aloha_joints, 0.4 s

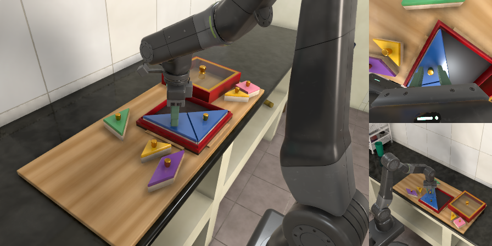R joints 8 28 91 0 61 -46, 496 -127 71, 0 0 -100, 62 -79 0, 36. Torso joints 494. Base. Camera 131 382 521, 43 -67 -60, -81 -58 6
[0.140, 0.495, 1.591, 0.000, 1.057, -0.808, 0.33, 0.494, 0.000, 0.000, 0.000]

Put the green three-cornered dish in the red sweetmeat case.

[0.068, 0.543, 1.448, 0.001, 1.153, -0.736, 0.33, 0.494, 0.000, 0.000, 0.000]
